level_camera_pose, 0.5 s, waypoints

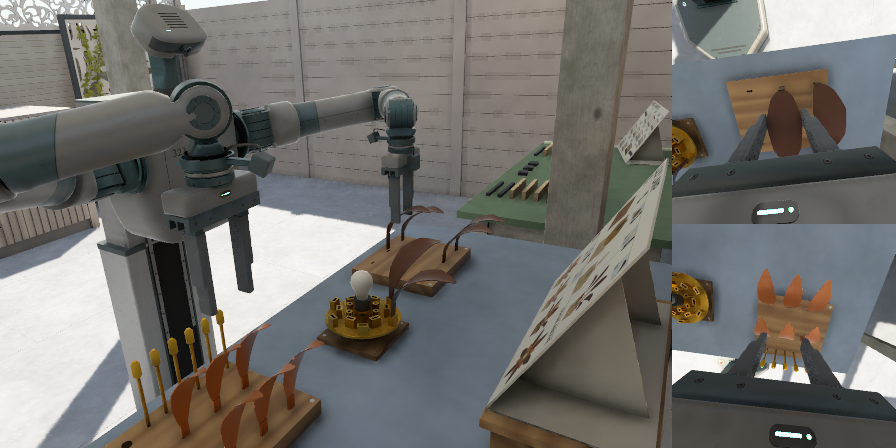R -173 332 638, 0 100 0, -55 0 -84, 62. L 148 437 1240, 0 100 0, 54 0 84, 61. Base. Camera 578, -2 34 94, 100 5 0
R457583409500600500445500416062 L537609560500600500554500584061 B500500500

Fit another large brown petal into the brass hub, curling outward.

R457583409500600500444500417062 L532584548501600501492499600051
